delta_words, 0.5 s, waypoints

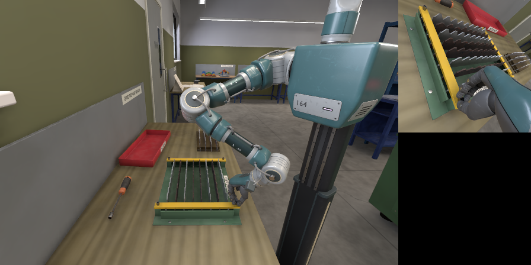R 150 493 534, -2 100 2, -68 -2 74, 0, tips 14 36 124, 23 52 125, 6 51 125, -10 43 56, -22 41 51. Base. Camera 553, 1 38 93, 100 -2 0

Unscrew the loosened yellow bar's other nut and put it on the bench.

R right 1 up 1 near 1 cw 2 open 8t500496500i500505500m500505500r500500500l501499501 B500500500
